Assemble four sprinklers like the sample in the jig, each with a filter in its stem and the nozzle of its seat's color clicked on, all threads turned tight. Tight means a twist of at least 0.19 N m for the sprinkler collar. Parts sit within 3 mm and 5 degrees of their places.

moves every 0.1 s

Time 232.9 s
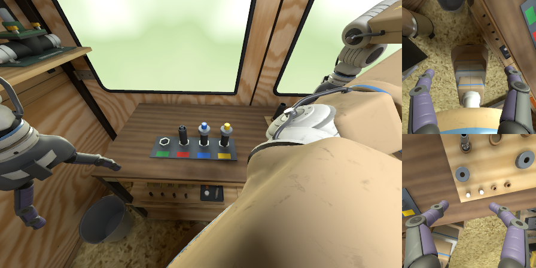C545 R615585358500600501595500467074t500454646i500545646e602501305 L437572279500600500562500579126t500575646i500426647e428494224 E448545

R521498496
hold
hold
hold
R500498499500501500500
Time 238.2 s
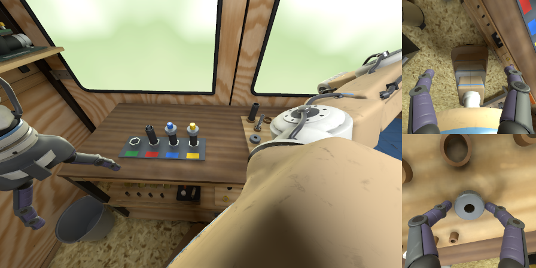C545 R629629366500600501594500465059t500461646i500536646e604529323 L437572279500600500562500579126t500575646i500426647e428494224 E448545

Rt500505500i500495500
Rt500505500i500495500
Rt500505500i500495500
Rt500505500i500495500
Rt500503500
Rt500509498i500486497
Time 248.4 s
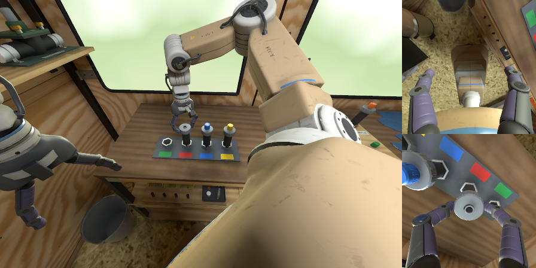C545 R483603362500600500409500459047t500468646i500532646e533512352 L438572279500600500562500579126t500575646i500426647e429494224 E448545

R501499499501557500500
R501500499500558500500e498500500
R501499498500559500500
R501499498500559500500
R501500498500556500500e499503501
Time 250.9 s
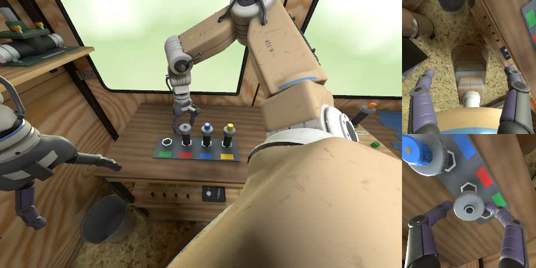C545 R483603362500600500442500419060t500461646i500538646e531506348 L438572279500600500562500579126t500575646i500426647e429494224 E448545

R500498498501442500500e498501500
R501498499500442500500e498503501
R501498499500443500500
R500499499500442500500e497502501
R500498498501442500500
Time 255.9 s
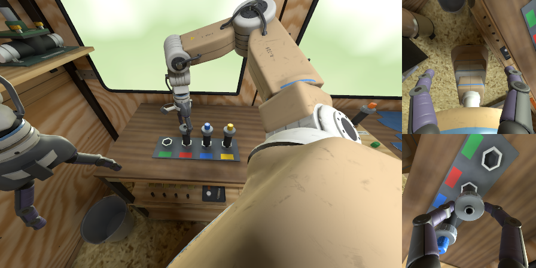C545 R483603362500600500451500587046t500469646i500531646e533513352 L438572279500600500562500579126t500575646i500426647e429494224 E448545

Rt500504499i500493499
Rt500499500i500501500
R501498499501496500500t500497500i500503500
R501498499501481500500t500495500i500505500
R501498498500465500500t500494500i500506500
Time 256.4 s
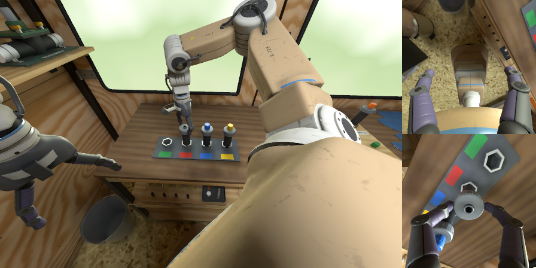C545 R483603362500600501437500578055t500464646i500535647e533512352 L438572279500600500562500579126t500575646i500426647e429494224 E448545

R500499498500453500500t500496500i500504500
R500499499500446500500
R500498499500443500500
R500498498500443500500
R500498498500442500500e496495497
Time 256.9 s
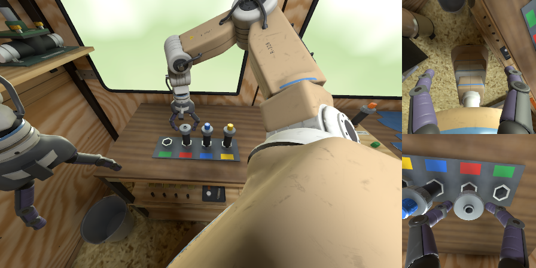C545 R483603362500600500400500492060t500461646i500538647e532508350 L438572279500600500562500579126t500575646i500426647e429494224 E448545

R501498498500443500500
R501498499500441500500
R500498499500442500500
R500498498500443499500e496500499
R500498498501442500500
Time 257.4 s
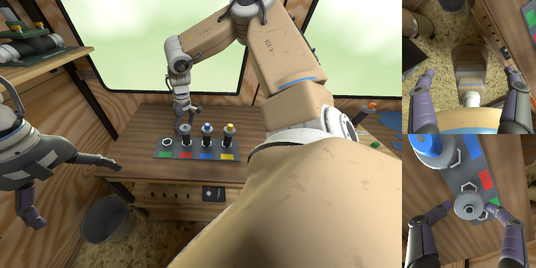C545 R483603362500600500456500410060t500461646i500538647e531505348 L438572279500600500562500579126t500575646i500426647e429494224 E448545

R501499499500441500500e499504502
R501498499500441500500
R501499498500442500500e497502501
R500498498501442500500e497502500
R500498498501441500500
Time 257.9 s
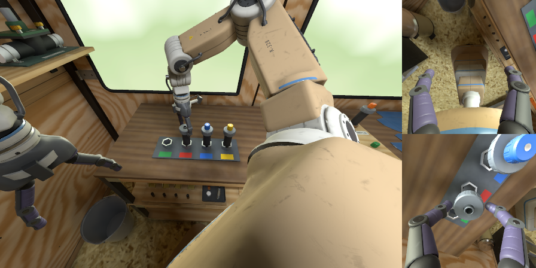C545 R483603362500600500557500418060t500461646i500538647e531506349 L438572279500600500562500579126t500575646i500426647e429494224 E448545

R500498499500443500500e497501500
R500498499500443500500e498503502
R501499499500443500500e499504502
R501499498501442500500
R500498498500443500500e498502500
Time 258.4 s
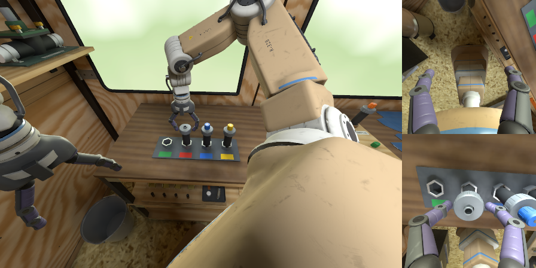C545 R483603362500600500600500507061t500461646i500538647e531505348 L438572279500600500562500579126t500575646i500426647e429494224 E448545

R500498498500449500500
R501499499500456500500
R501498499501473500500
hold
R500498498500499500500
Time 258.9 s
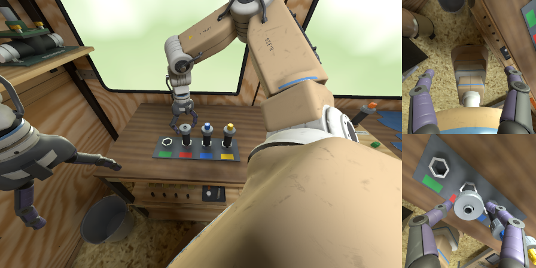C545 R483603362500600501583500555061t500461646i500538647e530504348 L438572279500600500562500579126t500575646i500426647e429494224 E448545

Re499505503
hold
hold
R500498499500501500500t500505500i500495500
R500498499500503500500
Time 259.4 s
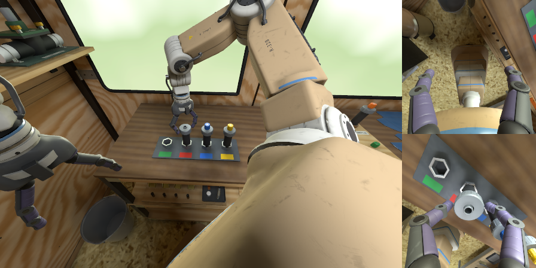C545 R483603362500600500584500554056t500463646i500536647e531505348 L438572279500600500562500579126t500575646i500426647e429494224 E448545

R500498499500505500500t500505500i500495500
R500499498500508500500t500505500i500495500
R501499498500519500500t500505500i500495500
R501499498500531500500t500501500i500498500
R501498499501544500500t500506499i500489498
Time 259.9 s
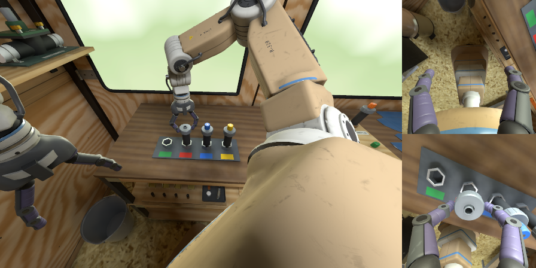C545 R483603362500600500598500522049t500467646i500533647e531506349 L438572279500600500562500579126t500575646i500426647e429494224 E448545

R500498499501553500500t500513497i500480495
R500499499500557500500t500518495i500475492
R500499498500558500500e501510505
R500498498500557500500t500518495i500474492
R500498499500557500500
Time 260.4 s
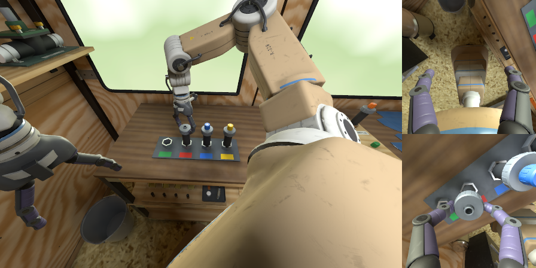C545 R483603362500600500570500429046t500468646i500531646e532510351 L438572279500600500562500579126t500575646i500426647e429494224 E448545

R500498499500559500500
R500498498500559500500e500510504
R501498498501558500500e499505502
R501498499501558500500
R500498499500558500500
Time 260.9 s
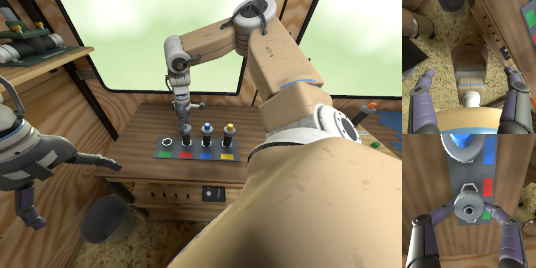C545 R483603362500600500473500404046t500468646i500531646e533513352 L438572279500600500562500579126t500575646i500426647e429494224 E448545

R500498499500559500500e497499499
R500498498500558500500
R500498498500557500500
R501499499500557500500e499501500
R501498499501558500500
